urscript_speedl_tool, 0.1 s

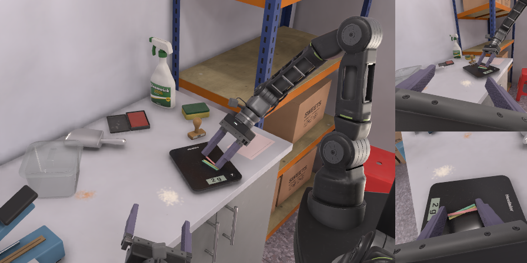R 80 816 1086, -62 67 -40, -54 0 84, 64. L -55 689 685, 0 7 100, 93 36 -3, 110. Camera 861, 2 55 83, 100 -4 0

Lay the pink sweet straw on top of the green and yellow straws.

speedl(in_tool([-0.002, 0.002, 0.013, 0.00, 0.00, 0.00]), a=5) # right
rq_move(109) # right
speedl(in_tool([0.000, 0.000, 0.000, 0.00, 0.00, 0.00]), a=5) # left
rq_move(0) # left
